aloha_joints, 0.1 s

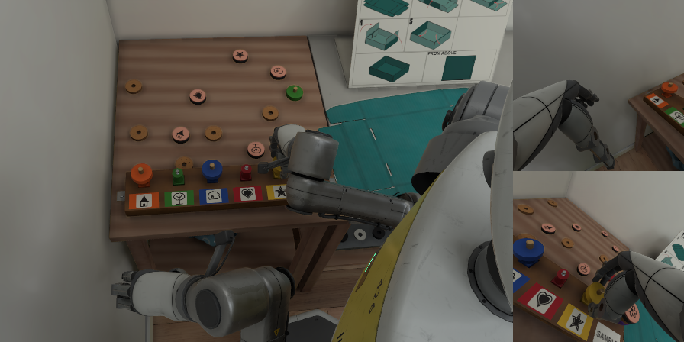R joints -16 19 -27 135 -28 -104 72, 354 -323 849, 0 0 -100, 58 -81 0, 42, tips 14 23 133, 27 78 135, 8 84 136, -11 46 60. L joints 2 7 -56 133 -33 -105 80, 410 46 926, 19 -29 -94, -86 -51 -2, 104, tips 9 10 133, 25 -112 135, 6 -113 135, -11 -113 131. Torso joints 792. Base. Camera 202 210 1718, 19 -48 -86, -88 -47 7
[0.030, 0.122, -0.983, 2.328, -0.584, -1.827, 1.391, 1.00, 0.009, 0.010, 0.133, 0.025, -0.112, 0.135, 0.006, -0.113, 0.135, -0.011, -0.113, 0.131, -0.277, 0.328, -0.463, 2.357, -0.483, -1.823, 1.260, 0.41, 0.014, 0.023, 0.133, 0.027, 0.078, 0.135, 0.008, 0.084, 0.136, -0.011, 0.046, 0.060, 0.792, 0.000, 0.000, 0.000]

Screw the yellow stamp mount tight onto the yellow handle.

[0.032, 0.121, -0.983, 2.329, -0.585, -1.830, 1.389, 1.00, 0.009, 0.010, 0.133, 0.025, -0.112, 0.135, 0.006, -0.113, 0.135, -0.011, -0.113, 0.131, -0.275, 0.308, -0.413, 2.402, -0.466, -1.821, 1.157, 0.60, 0.012, 0.011, 0.134, 0.025, 0.091, 0.135, 0.007, 0.093, 0.136, -0.011, 0.044, 0.067, 0.791, 0.000, 0.000, 0.000]
